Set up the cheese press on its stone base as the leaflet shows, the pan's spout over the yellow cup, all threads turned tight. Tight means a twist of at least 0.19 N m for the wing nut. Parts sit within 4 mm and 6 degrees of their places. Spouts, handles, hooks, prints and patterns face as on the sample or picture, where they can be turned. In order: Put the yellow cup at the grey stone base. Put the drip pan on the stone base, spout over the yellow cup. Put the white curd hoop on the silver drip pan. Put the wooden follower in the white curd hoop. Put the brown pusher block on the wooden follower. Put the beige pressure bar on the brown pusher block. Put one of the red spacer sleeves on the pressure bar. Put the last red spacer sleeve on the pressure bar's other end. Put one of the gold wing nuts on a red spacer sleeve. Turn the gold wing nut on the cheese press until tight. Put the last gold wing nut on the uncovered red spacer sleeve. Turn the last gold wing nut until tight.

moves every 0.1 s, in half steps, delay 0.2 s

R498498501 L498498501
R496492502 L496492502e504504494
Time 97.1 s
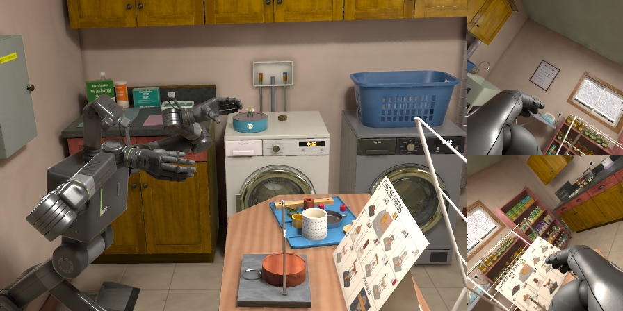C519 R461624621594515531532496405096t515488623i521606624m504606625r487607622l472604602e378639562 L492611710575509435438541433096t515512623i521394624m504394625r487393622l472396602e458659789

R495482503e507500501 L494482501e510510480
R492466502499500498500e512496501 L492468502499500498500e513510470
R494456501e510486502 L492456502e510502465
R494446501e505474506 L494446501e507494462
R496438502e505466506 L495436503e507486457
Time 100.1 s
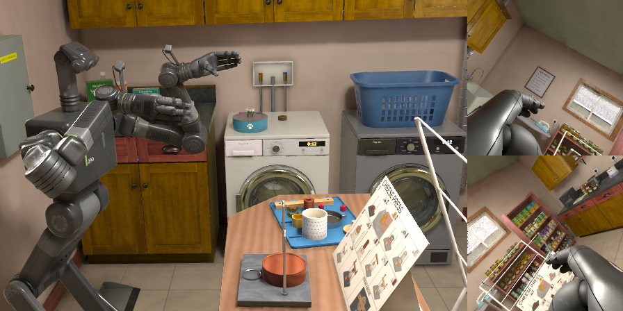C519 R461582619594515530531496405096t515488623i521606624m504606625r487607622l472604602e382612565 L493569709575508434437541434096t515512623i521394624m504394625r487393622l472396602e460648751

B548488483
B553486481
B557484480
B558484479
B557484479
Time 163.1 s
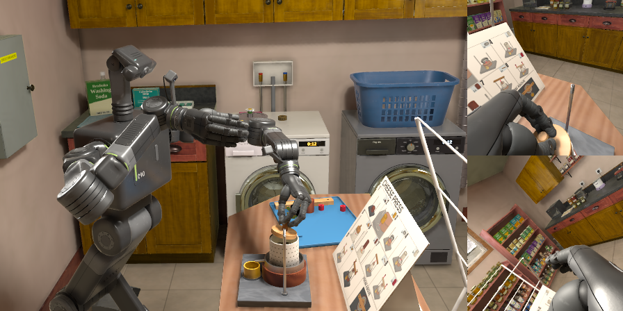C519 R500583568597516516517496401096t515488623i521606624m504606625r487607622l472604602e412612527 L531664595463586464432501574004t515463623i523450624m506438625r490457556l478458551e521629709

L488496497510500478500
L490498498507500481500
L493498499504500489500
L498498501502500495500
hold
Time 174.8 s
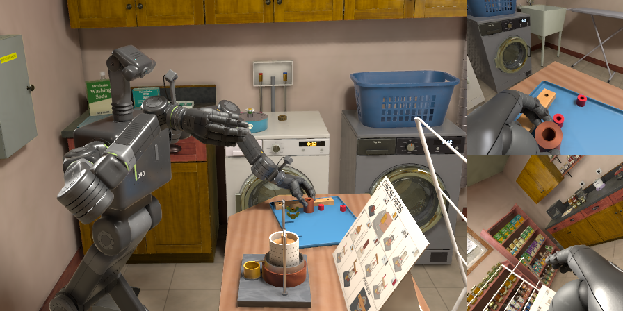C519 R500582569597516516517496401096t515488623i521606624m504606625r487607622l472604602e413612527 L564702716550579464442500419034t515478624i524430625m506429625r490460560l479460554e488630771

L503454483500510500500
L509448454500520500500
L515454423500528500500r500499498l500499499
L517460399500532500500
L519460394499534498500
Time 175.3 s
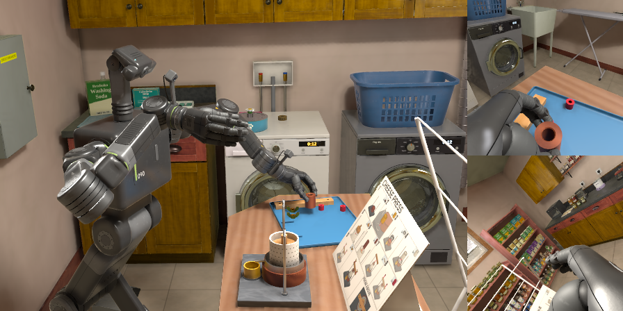C519 R500582569598515516517496401096t515488623i521606624m504606625r487607622l472604602e413612527 L566694707545579458433500426034t515478624i524430625m506429625r490459557l478459552e489629771

L519460394499534498500r499499499
L521458393500534500500e543500460
L519458394500534500500
L519458394500534500500
L516458396500534500500
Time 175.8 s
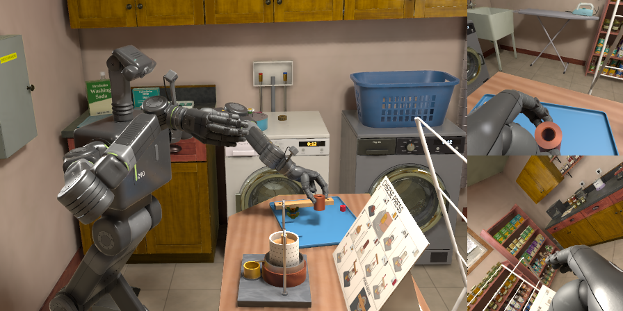C519 R500583569597516516517496401096t515488623i521606624m504606625r487607622l472604602e413612527 L570684680531579447414500449034t515478624i524430625m506429625r490458556l478458551e499630761

L511456396499534498500
L502456395499536498500
L493456395500538500500e535484451
L483454397500538500500e534478449
L475452399500536500500
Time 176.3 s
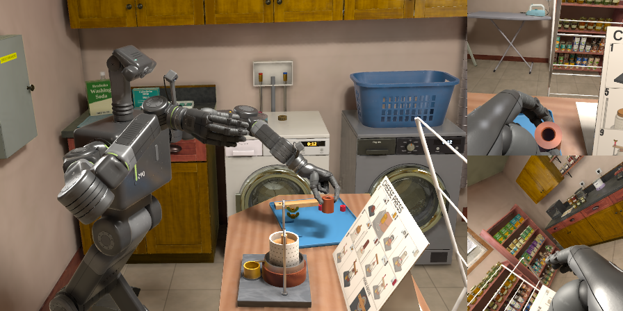C519 R500583569597516516517496401096t515488623i521606624m504606625r487607622l472604602e413612527 L572674653513579440402500478034t515478624i524430625m506429625r490458556l478458551e509629749

L466454403500536500500
L458448405499538498500
L450452411499536498500
L442452412499536498500e520476449
L435454417500536500500e518474452
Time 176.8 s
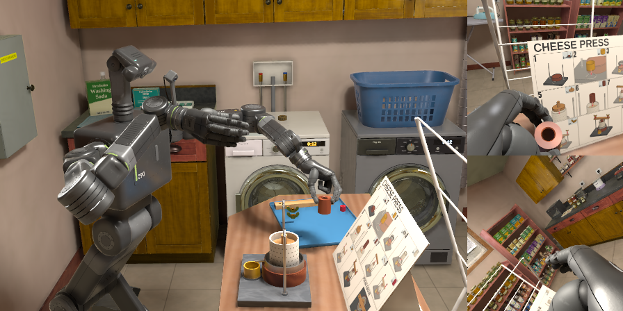C519 R500583568597516516517496401096t515488623i521606624m504606625r487607622l472604602e413612527 L563663629494579439400500510034t515478624i524430625m506429625r490458556l478458551e515625736

L431454422500534500500e516476453
L427456423500534500500e514480454
L427454423500534500500
L427462423500536500500
L429478427498536501500
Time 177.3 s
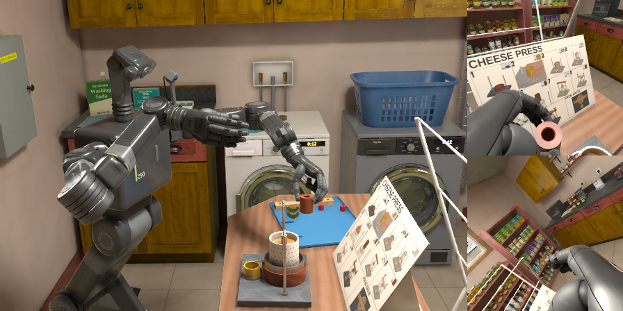C519 R500583568597516516517496401096t515488623i521606624m504606625r487607622l472604602e413612527 L545652609476579444408500539034t515478624i524430625m506429625r490458556l478458551e519619724

L440512437498536501500
L453544451500534500500
L474560472500524500500e504530470
L489556490500516500500e501526484
L496534502
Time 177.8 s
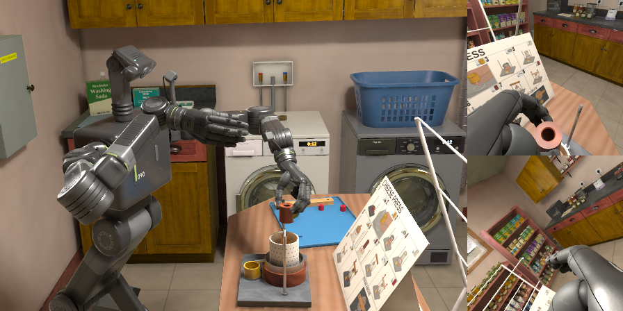C519 R500583568597516516517496401096t515488623i521606624m504606625r487607622l472604602e413612527 L531657595461579453423500564034t515478624i524430625m506429625r490458556l478458551e521622712

hold
hold
hold
Lt500486497m501508498r500499500
hold
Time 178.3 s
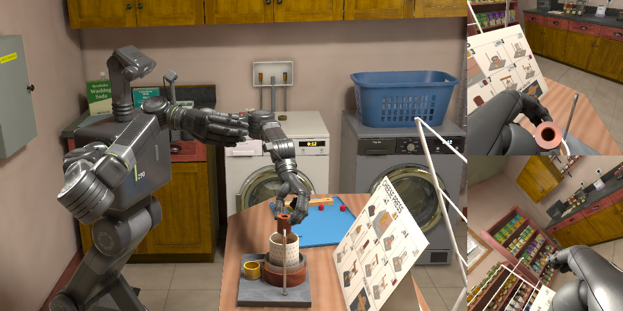C519 R500583568598515516517496401096t515488623i521606624m504606625r487607622l472604602e413612527 L531661595460579454425500566034t515478624i524430625m506429625r490458556l478458551e521624712

hold
L500498504
hold
hold
L496498502
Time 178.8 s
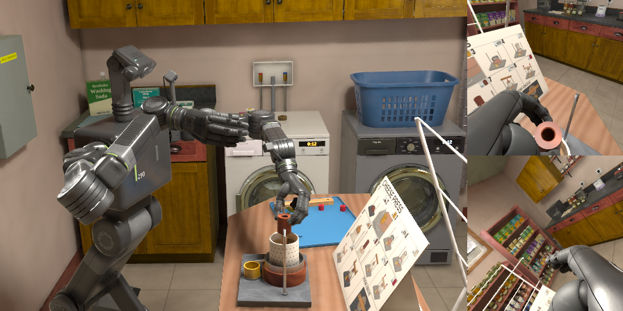C519 R500583568597516516517496401096t515488623i521606624m504606625r487607622l472604602e413612527 L531661595460579454425500566034t515478624i524430625m507429625r490457556l478458551e521624712

hold
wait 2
L499500503501500497500
L498502501
L496502500503500497500
L496500500504500498500
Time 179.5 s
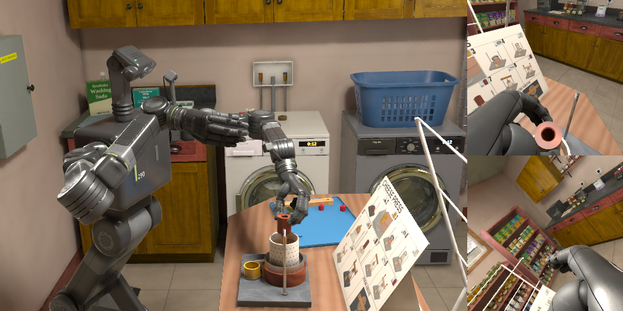C519 R500583568597516516517496401096t515488623i521606624m504606625r487607622l472604602e413612527 L531662595460580454425500566034t515478624i524430625m507429625r490457556l478458551e521624712

L496500502504500498500
L496502502503500497500
L496502502503500497500
L498504501503500497500
L499506503
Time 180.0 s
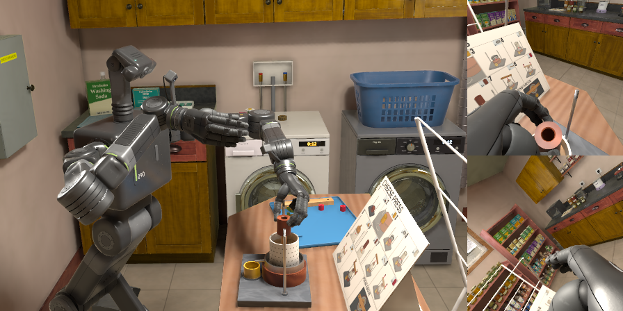C519 R500583568597516516517496401096t515488623i521606624m504606625r487607622l472604602e413612527 L530663595462582457425500566034t515478624i524430625m507429625r490457556l478458551e521624711

L499510503
L499510503
L498510501
L498510501t502486497
L498510501
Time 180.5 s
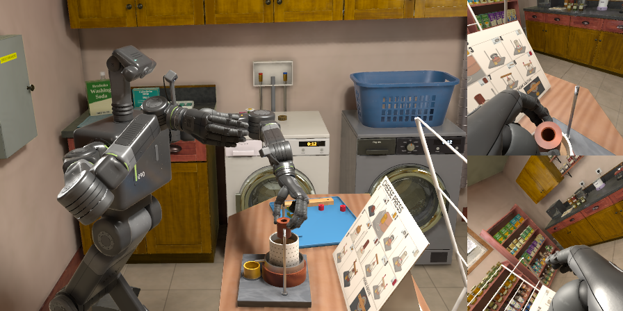C519 R500583568597516516517496401096t515488623i521606624m504606625r487607622l472604602e413612527 L530665595463583457425500566034t515478624i524430625m507429625r490457556l478458551e521625711

L499510503
L499510503
L499510503
L498510501
L498510501
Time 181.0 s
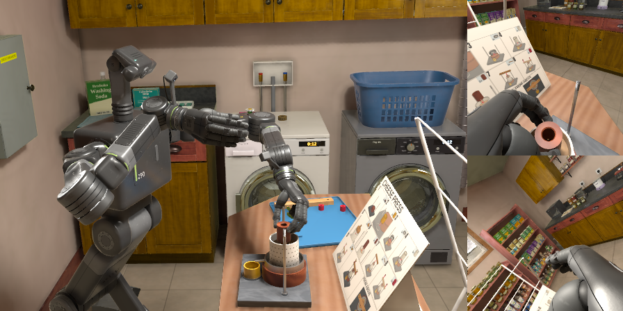C519 R500583568597516516517496401096t515488623i521606624m504606625r487607622l472604602e413612527 L530668595463582457425500566034t516478624i524430625m507429625r490457556l478458551e521627711

L498510501
L499510503
L497508503
hold
L498500501
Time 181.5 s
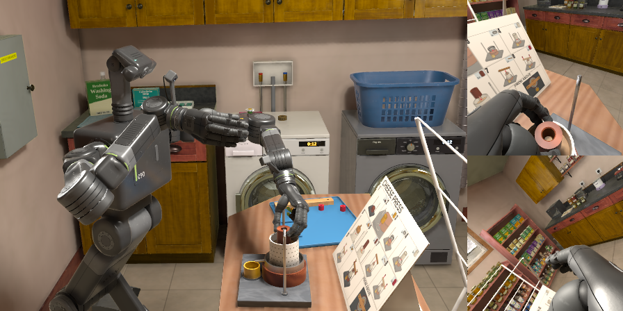C519 R500583568597516516517496401096t515488623i521606624m504606625r487607622l472604602e413612527 L530672595463583457425500566034t516478624i524430625m507429625r490457556l478458551e521628710

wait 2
Lt500487497i499506499m499507498
Lt500494499i499503500m500503499
Lt500501500i500499500m500499500
hold
Lt500501500i500498500m500498500
Lt500502500i500498500m500498500
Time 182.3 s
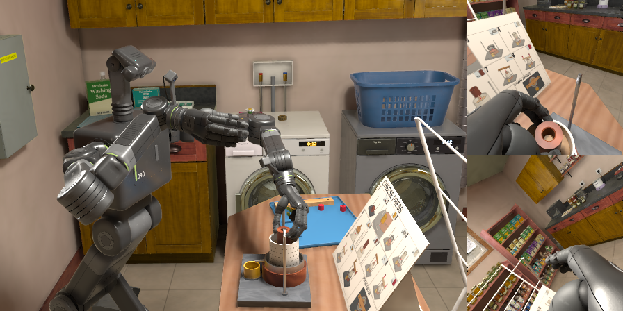C519 R500583568597516516517496401096t515488623i521606624m504606625r487607622l472604602e413612527 L530672595463583457425500566037t516480624i524429625m507428625r490457556l478458551e521628710

Lt500504500i500496500m500496500
Lt500506500i500494500m500494500r500502503l500501501
Lt499505500r500501503l501502505
Lr500502507l500501504
Lt499501500i500498500r500500504l500501503
L499480503r500500504l500500502
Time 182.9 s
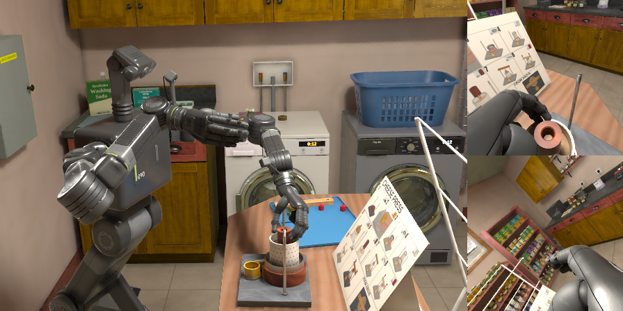C519 R500583568597515516517496401096t515488623i521606624m504606625r487607622l472604602e413612527 L530672595463583457425500566049t515486624i524422625m507421625r490459560l478460555e521628710

L499456503r500500502
L499432503501502497500r500500502l501500502e502460499
L496420502503506497500r500500502
L497404503504510494500l500500502
L500392509505514491500r500501501
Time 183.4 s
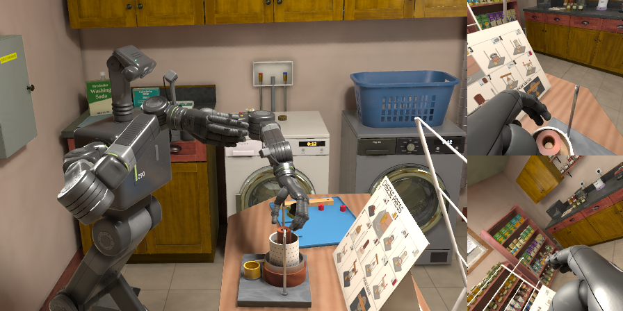C519 R500582568598515516517496401096t515488623i521606624m504606625r487607622l472604602e413612527 L530661595463583459426501567050t515486624i524421625m507421625r490459564l478460558e521622710

L508410536507516486500r500501501l500500501
L514448573509520485500e495476551
L521496603507518486500e490496579
L523524613506516489500l501501501
L523542613507514490500
